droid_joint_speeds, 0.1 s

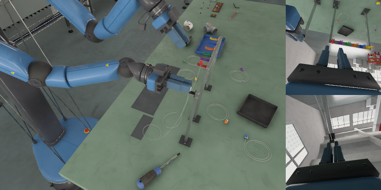R joints -26 40 59 -71 -29 69, 829 30 322, 100 -2 0, 2 100 0, 11. L joints -3 45 93 -1 -93 1, 760 183 380, 71 -1 -71, 2 100 0, 28. Torso joints 744. Camera 902 -429 766, -31 61 -73, 91 42 -3

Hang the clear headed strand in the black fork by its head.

[0.01, 0.01, -0.04, -0.03, 0.02, 0.04, 0.71, 0.00, 0.00, 0.00, 0.00, 0.00, 0.00, 0.71, 0.000]
